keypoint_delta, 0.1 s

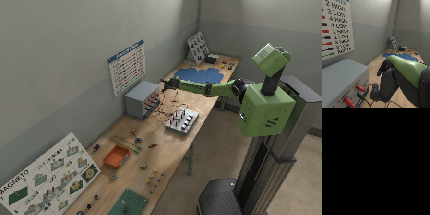R 4 847 1346, -46 84 28, 29 -15 95, 13, tips 17 27 106, 17 67 108, 6 44 74, -10 40 66. Base. Camera 1059, -1 61 79, 100 1 0

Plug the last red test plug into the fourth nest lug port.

R497506530522510511516502511t500500500i500500500m500500500r500501500 B500500500
